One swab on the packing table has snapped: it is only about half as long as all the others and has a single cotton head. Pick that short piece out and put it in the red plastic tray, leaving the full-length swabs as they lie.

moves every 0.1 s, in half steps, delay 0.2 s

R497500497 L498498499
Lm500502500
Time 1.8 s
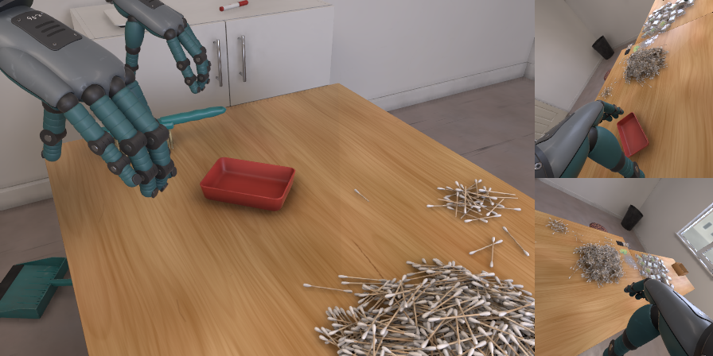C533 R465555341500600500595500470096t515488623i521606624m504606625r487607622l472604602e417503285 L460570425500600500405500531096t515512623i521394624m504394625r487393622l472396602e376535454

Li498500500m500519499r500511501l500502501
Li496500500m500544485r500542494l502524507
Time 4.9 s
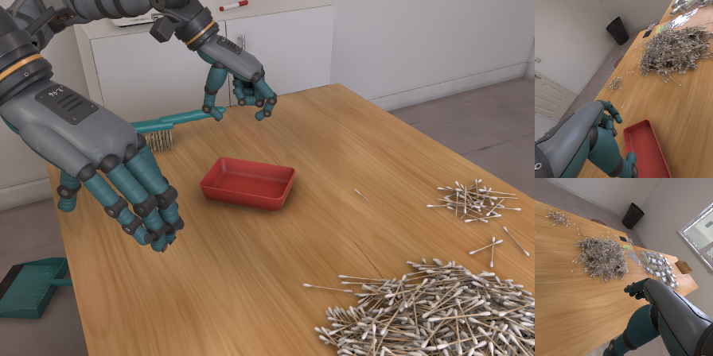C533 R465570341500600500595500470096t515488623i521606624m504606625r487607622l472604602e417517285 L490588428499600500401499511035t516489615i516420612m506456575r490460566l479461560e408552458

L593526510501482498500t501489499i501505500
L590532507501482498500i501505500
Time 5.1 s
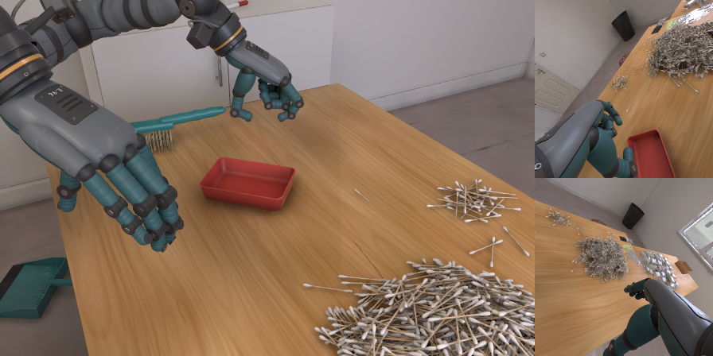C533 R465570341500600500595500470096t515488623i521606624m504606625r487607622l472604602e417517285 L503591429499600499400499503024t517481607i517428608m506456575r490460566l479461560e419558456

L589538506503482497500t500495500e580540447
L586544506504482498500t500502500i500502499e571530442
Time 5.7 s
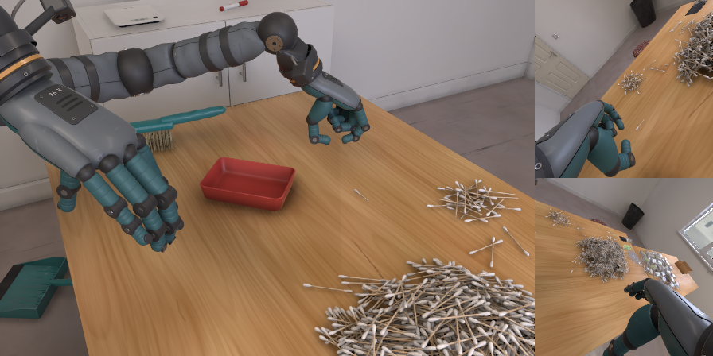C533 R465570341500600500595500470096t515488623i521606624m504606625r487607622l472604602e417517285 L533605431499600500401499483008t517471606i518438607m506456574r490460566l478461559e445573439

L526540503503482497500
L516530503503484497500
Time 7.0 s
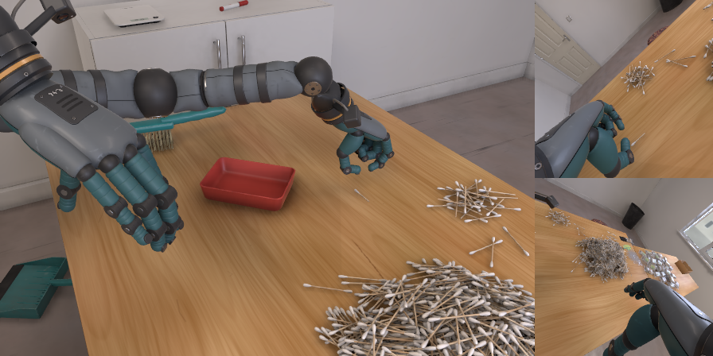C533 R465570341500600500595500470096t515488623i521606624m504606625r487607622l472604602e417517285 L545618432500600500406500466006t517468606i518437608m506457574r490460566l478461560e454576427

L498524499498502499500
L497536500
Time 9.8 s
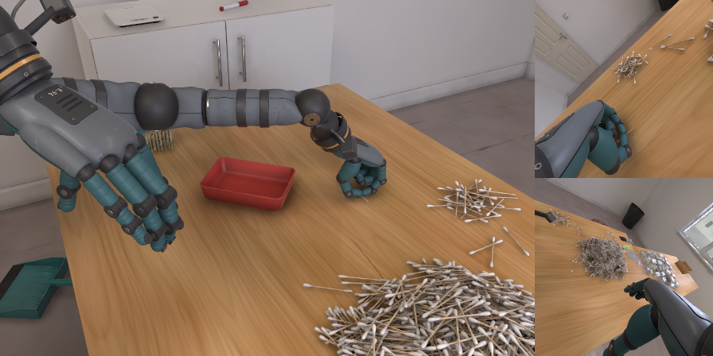C533 R465570341500600500595500470096t515488623i521606624m504606625r487607622l472604602e417517285 L545632433500600500406500467000t517460607i519448608m506457574r490460566l478461560e454581425

Lt501497497m500500497r500500497l501500497
L497498497i501504498m500500497r500500497
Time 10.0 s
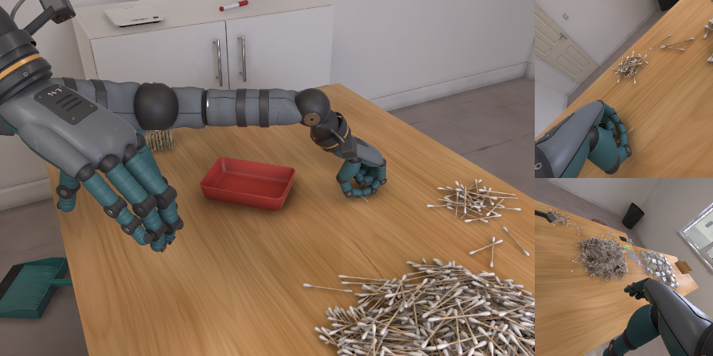C533 R465570341500600500595500470096t515488623i521606624m504606625r487607622l472604602e417517285 L545632433500600500406500467000t517460607i519448608m506457574r490460566l478461560e454581425

L497492497t500496498m500500497r500500497l500500497
L497482497i500505498m500500497r500500497
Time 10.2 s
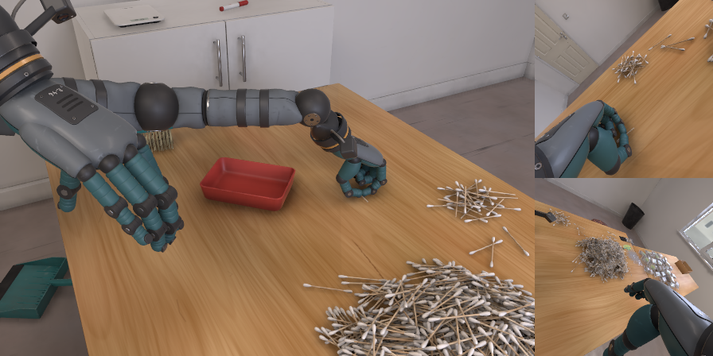C533 R465570341500600500595500470096t515488623i521606624m504606625r487607622l472604602e417517285 L545632433500600500406500467000t518460606i520448607m506457572r490460564l479461558e454581425

L496468499t500495497i500505497m500500497r500500497l500500498
L496458499t501494497i501506496m500500497r500500497l501499498
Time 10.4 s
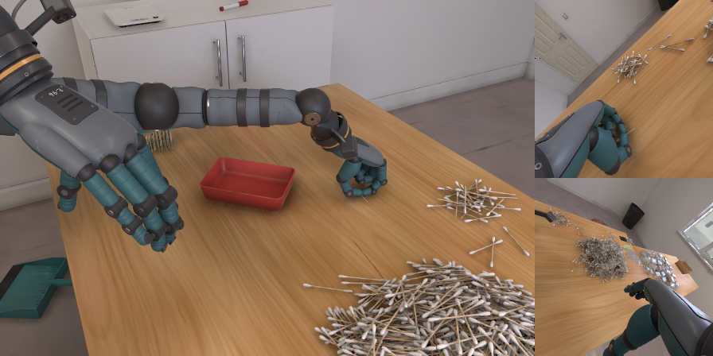C533 R465570341500600500595500470096t515488623i521606624m504606625r487607622l472604602e417517285 L545631433500600500406500467000t518460606i520448608m506457570r490460562l479461556e454581425

L496446499
L496440499m500500497r500499498l500499498
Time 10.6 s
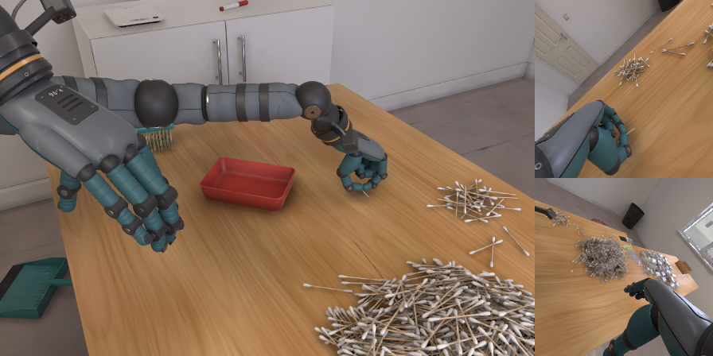C533 R465570341500600500595500470096t515488623i521606624m504606625r487607622l472604602e417517285 L545629433500600500406500467000t518460606i519448608m506457568r490460561l479461555e454580426

L496460499
hold
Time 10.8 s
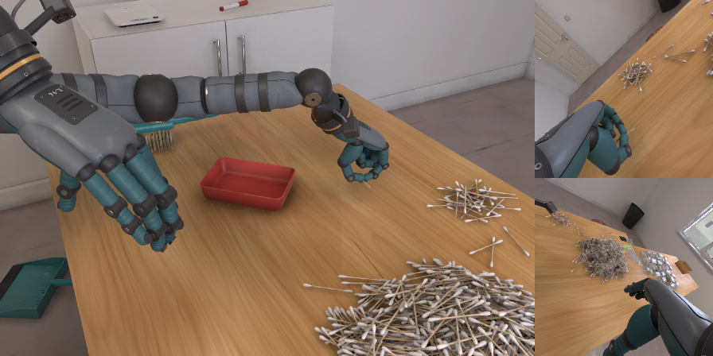C533 R465570341500600500595500470096t515488623i521606624m504606625r487607622l472604602e417517285 L545621433500600500406500467000t518460606i519448608m506457567r490460559l479460554e454578427

L497498497m500499498r500499498l500499498
hold
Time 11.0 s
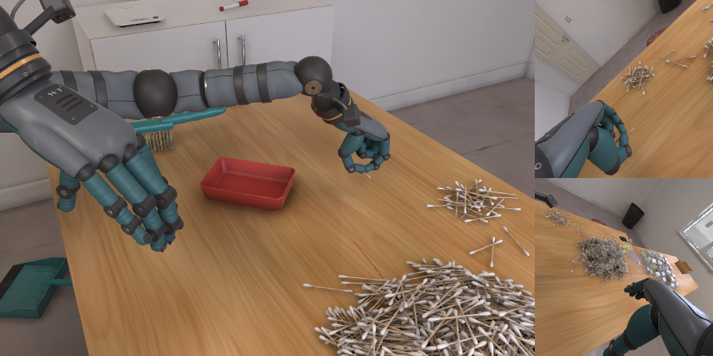C533 R465570341500600500595500470096t515488623i521606624m504606625r487607622l472604602e417517285 L545618433500600500406500467000t518460606i519448608m506457565r490459558l479459553e454576427

hold
Lm500499499r499499499
L482494500501502498500
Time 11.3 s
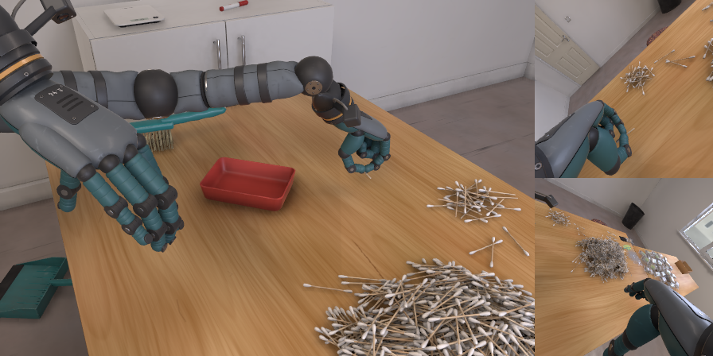C533 R465570341500600500595500470096t515488623i521606624m504606625r487607622l472604602e417517285 L545618433500600500406500467000t518460606i519448608m506456563r490458557l478458551e455576427

L455490501504504498500
L431488502505506497500
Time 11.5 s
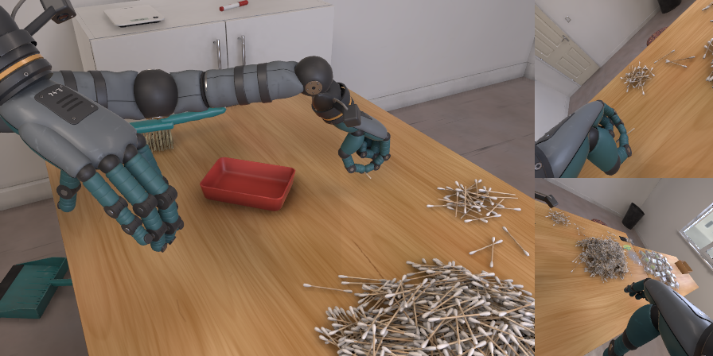C533 R465570341500600500595500470096t515488623i521606624m504606625r487607622l472604602e417517285 L545618432500600500406500467000t518460606i519448608m506455563r490458556l478458551e455576427

L412488503507508495500
L399488502508508496500
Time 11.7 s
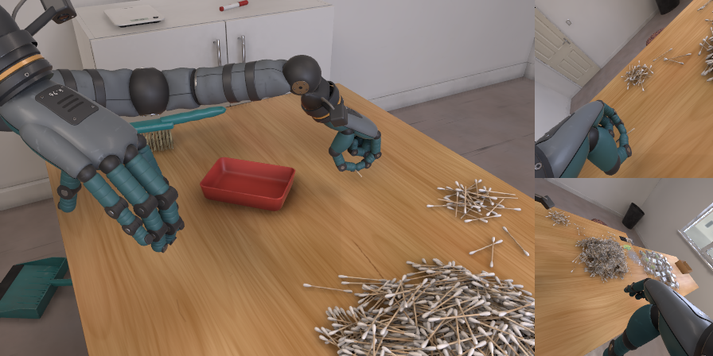C533 R465570341500600500595500470096t515488623i521606624m504606625r487607622l472604602e417517285 L541618433501600501405501468000t518460606i519448608m506455563r490458556l478458551e450578433

L394490503507508498500
L392496502505508497500
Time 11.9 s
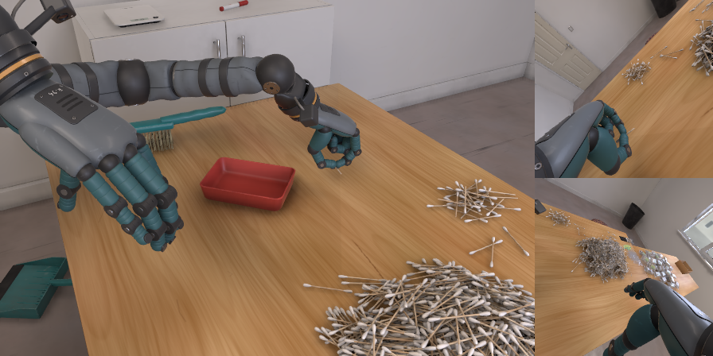C533 R465570341500600500595500470096t515488623i521606624m504606625r487607622l472604602e417517285 L529616434504600505404505472000t518460606i519448608m506455562r490458556l478458551e442577442

L392502502505508497500
L395508501507508498500e421408526
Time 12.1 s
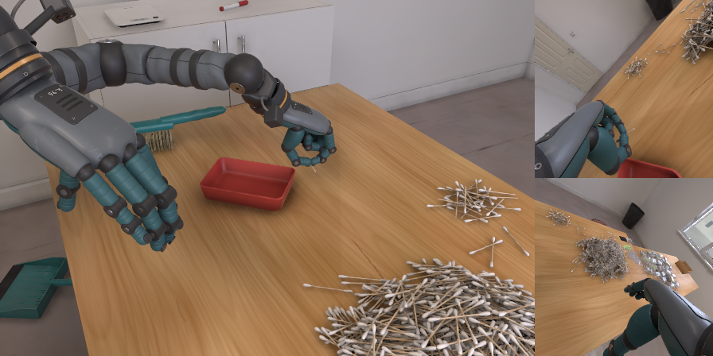C533 R465570341500600500595500470096t515488623i521606624m504606625r487607622l472604602e417517285 L518615434506600508403507475000t518460606i519448608m506455562r490458556l478458551e432571450

L408514502507508498500
L425524503505508497500
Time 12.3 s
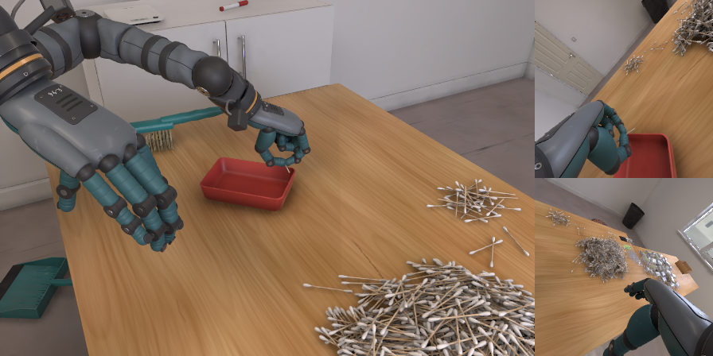C533 R465570341500600500595500470096t515488623i521606624m504606625r487607622l472604602e417517285 L509616434507599510403509478000t518460606i519448608m506455562r490458556l478458551e422560455

L446536502504506498500
L466538500503504500500
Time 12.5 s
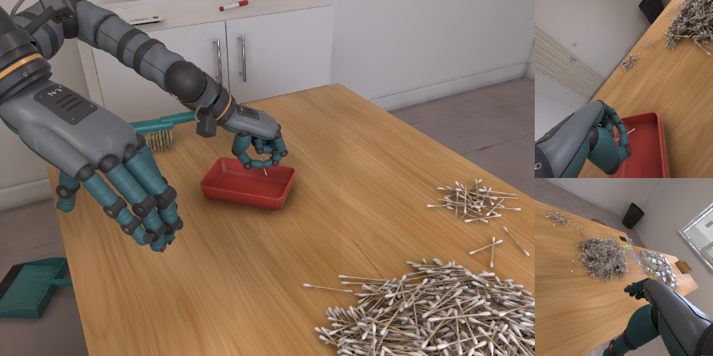C533 R465570341500600500595500470096t515488623i521606624m504606625r487607622l472604602e417518285 L499617435509599512402511481000t518460606i519448608m506455562r490458556l478458551e414552456

L483536499
L494532498
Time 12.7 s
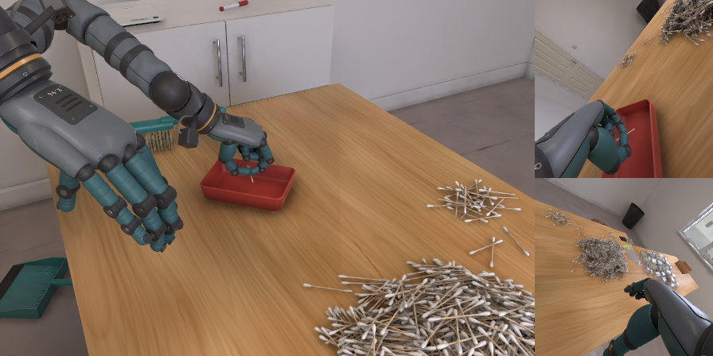C533 R465570341500600500595500470096t515488623i521606624m504606625r487607622l472604602e417518285 L492622435510598514402513484000t518460606i519448608m506455562r490458556l478458551e411548456

L498524499
L498516499
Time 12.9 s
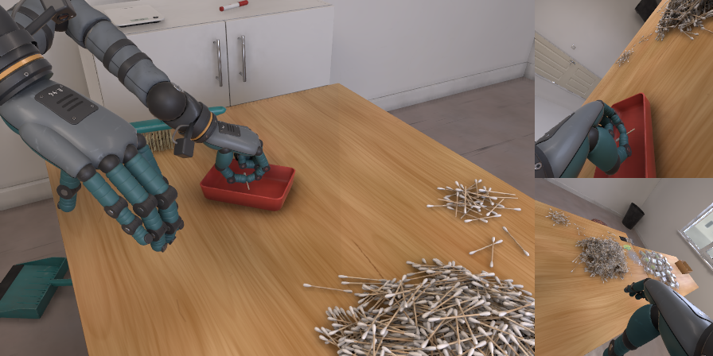C533 R465570341500600500595500470096t515488623i521606624m504606625r487607622l472604602e417518285 L491626435510598514402512485000t518460606i519448608m506455562r490458556l478458551e411549456

hold
hold
